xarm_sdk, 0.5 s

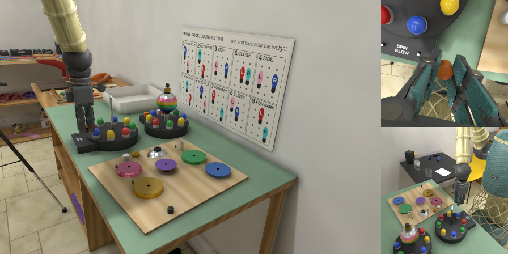R 545 -41 938, 1 -1 -100, -23 -97 0, 20. Camera 214 -872 1305, 66 64 -39, 71 -70 5
arm.set_servo_cartesian([545.2, -41.5, 937.9, 179.8, -0.4, -13.2])
arm.set_gripper_position(149)

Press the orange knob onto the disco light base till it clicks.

arm.set_servo_cartesian([556.1, 9.7, 906.3, 180.5, -0.1, -10.8])
arm.set_gripper_position(12)
